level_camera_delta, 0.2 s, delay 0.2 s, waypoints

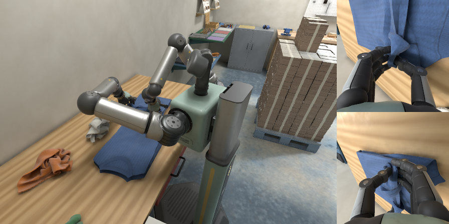R -44 710 1077, 21 81 54, -25 58 -78, 4, tips 0 -9 143, 23 5 144, 0 13 147, -23 8 145. L -244 714 1148, 23 80 56, -25 60 -76, 6, tips 0 9 143, 23 -10 146, 0 -15 147, -23 -9 145. Base. Camera 1635, 2 55 83, 100 -3 0

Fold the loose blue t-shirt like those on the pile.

R498506497500500500496t500507496i500501500m500491497r500498499 L498507497502500499494t500493497i500503498m500509497r500501498 B500500500
